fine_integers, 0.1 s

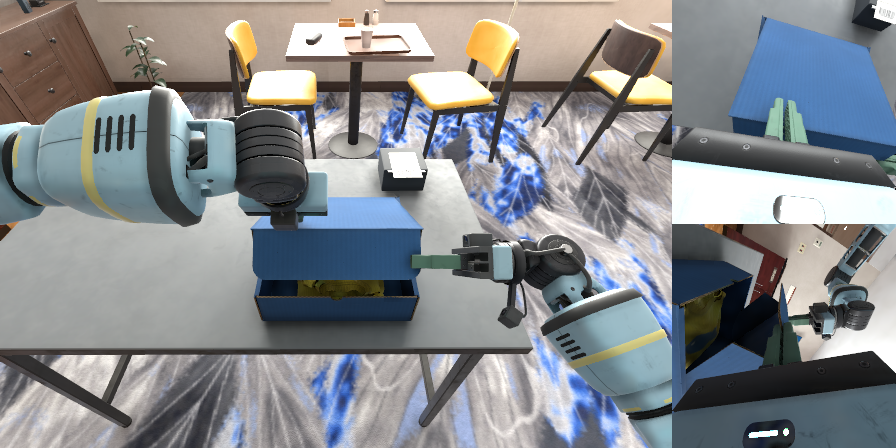R 473 -129 195, 1 100 1, -62 0 79, 2. L 535 67 238, 50 0 -87, 0 -100 0, 5. Base. Head 0 46. Camera 156 0 605, 70 0 -72, 0 -100 0
47287,-12918,19486,-6229,18320,18377,185,53503,6654,23782,-30310,-5,-8113,507,0,0,0,-15,7984

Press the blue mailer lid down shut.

47577,-12918,18584,-7233,17413,17425,0,53303,6655,23483,-30310,-5,-8112,754,6,1,0,-15,7972
